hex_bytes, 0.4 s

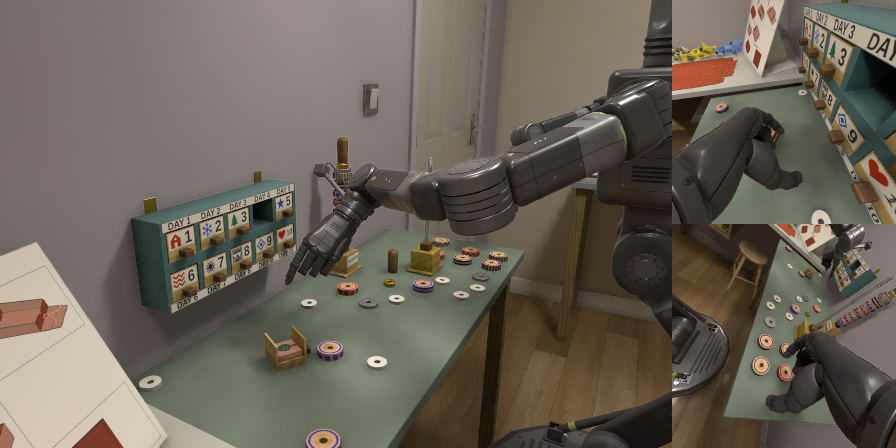R 480 367 1330, 1 100 0, -72 1 -69, 45, tips 15 6 124, 15 88 125, 6 44 74, -10 40 66, -21 39 59. L -76 371 906, -48 85 19, 37 0 93, 45, tips 16 -6 124, 15 -87 125, 7 -44 74, -10 -40 66, -21 -39 59. Base. Camera 499, 0 29 96, 100 1 0

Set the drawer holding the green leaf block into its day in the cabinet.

80080080080080080088780080080080080080080080080080080080080080080072A6C78179997CD552883800800800800800800800800800800800800800800800800800800
